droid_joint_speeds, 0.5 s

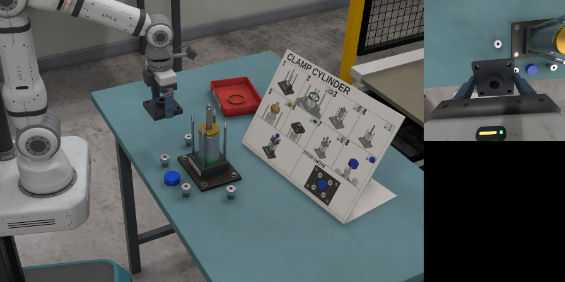R joints -4 -7 123 0 63 -15, 400 23 147, 0 0 -100, 32 -95 0, 84. Torso joints 390. Camera 336 -1386 1027, 12 81 -58, 99 -14 0

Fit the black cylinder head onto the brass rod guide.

[0.31, 0.19, -0.61, 0.00, 0.42, -0.30, 0.37, 0.000]
